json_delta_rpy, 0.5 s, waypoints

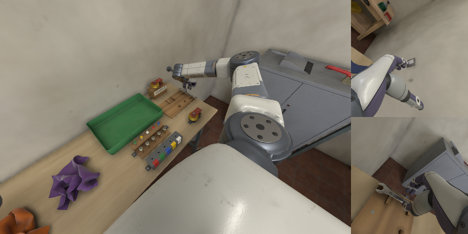R 510 -628 63, 0 -7 -100, 0 -100 7, 23, tips 15 28 124, 23 66 125, 6 67 125, -10 40 66, -21 39 59. L 467 480 592, 98 19 9, 16 -94 29, 96, tips 15 12 123, 21 -106 124, 4 -106 125, -13 -107 122, -28 -104 102. Base. Head -47 51. Camera 101 -56 593, 43 -47 -77, -73 -68 0

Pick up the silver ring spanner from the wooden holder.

{"right": {"position": {"x": 0.5, "y": 0.0, "z": -1.8}, "rotation": {"roll": 0.0, "pitch": 0.0, "yaw": -0.2}, "grip": 0.25, "thumb": {"thumb_x": 0.0, "thumb_y": -1.3, "thumb_z": -0.2}, "index": {"index_x": 0.0, "index_y": -0.1, "index_z": -0.3}, "middle": {"middle_x": 0.0, "middle_y": -0.2, "middle_z": -0.3}, "ring": {"ring_x": -0.1, "ring_y": -0.4, "ring_z": 0.5}, "little": {"little_x": 0.1, "little_y": -0.3, "little_z": 0.4}}, "left": {"position": {"x": 0.6, "y": -0.1, "z": -0.3}}}
